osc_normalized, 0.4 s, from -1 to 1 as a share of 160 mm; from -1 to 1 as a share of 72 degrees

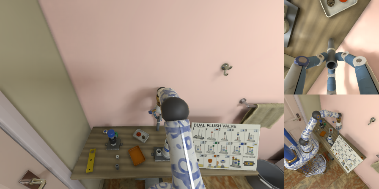R 621 6 153, 5 -1 -100, 100 0 5, 18, tips 0 -17 146, 14 8 146, -15 8 146. Base. Camera 29 150 775, 83 -1 -55, -2 -100 0

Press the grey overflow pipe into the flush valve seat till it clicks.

[-0.024, 0.001, 0.041, 0.000, 0.000, 0.007, 0.96, 0.000, 0.000, 0.000, 0.000, 0.000, 0.000, 0.000, 0.000, 0.000, 0.000, 0.000, 0.000]
